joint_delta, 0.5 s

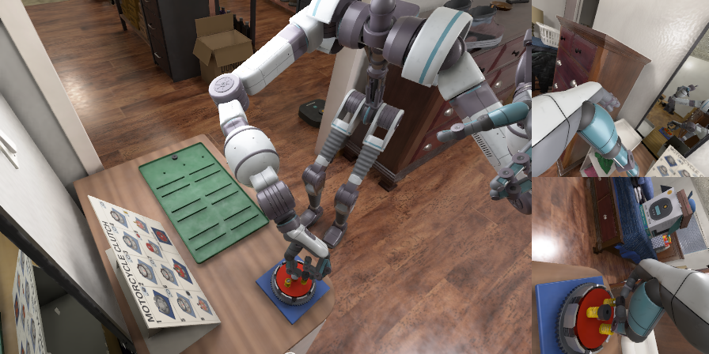R joints 94 14 -85 79 90 -40 -74, 759 245 91, 47 27 -84, -46 89 2, 9, tips 24 36 133, 26 77 134, 9 56 78. L joints 47 56 24 138 52 -91 94, 598 408 557, 67 -50 -54, -64 -76 -9, 119, tips 21 13 152, 30 -130 154, 6 -130 154. Torso joints 449. Base. Camera 1135 363 899, -54 -41 -73, -64 76 5

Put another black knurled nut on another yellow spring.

R498498500496500501498491t500503498i501497499m500500500
